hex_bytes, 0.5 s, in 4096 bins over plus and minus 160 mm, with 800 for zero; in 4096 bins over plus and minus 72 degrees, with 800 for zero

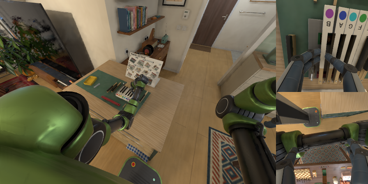R 297 216 22, 0 100 0, 50 0 87, 126, tips 0 -75 146, 12 74 147, -12 74 147. L -37 713 623, -7 100 4, -87 -8 49, 9, tips 0 16 145, 12 -11 147, -12 -11 147. Base. Head 30 48. Camera 1663, 0 74 67, 100 0 0

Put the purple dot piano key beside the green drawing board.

80780280080080080000080080080080080080080080080080380874183C7F87FCFFF8007A87DC80083D7DB8008437D7800800800800800
